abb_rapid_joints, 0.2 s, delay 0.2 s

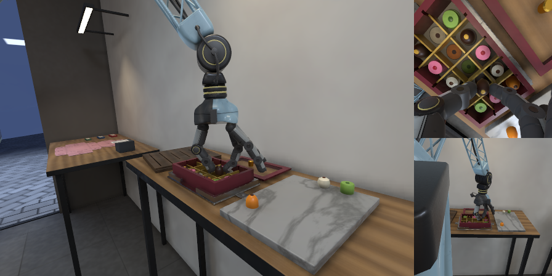R joints 22 38 -11 110 12 33 11, 597 -318 60, 0 0 -100, 62 -78 0, 18, tips 0 -22 176, 30 116 165, 0 20 178, -30 108 168. Torso joints 570. Camera 220 -690 232, 66 73 -18, 73 -68 -6
MoveAbsJ [22.3,37.8,-10.7,109.9,12.1,33.2,10.5], vmax, fine, tool0;
g_MoveTo 17.9;
Set_thumb [0.0,-21.5,176.0];
Set_index [30.3,115.7,164.7];
Set_middle [0.0,19.7,178.4];
Set_ring [-30.3,108.4,168.4];
Set_torso [570.0];

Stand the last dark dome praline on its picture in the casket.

MoveAbsJ [22.3,37.9,-10.6,109.8,12.1,33.1,10.5], vmax, fine, tool0;
g_MoveTo 20.2;
Set_thumb [0.0,-22.5,176.0];
Set_index [30.3,115.7,164.8];
Set_middle [0.0,20.7,178.4];
Set_ring [-30.3,108.1,168.2];
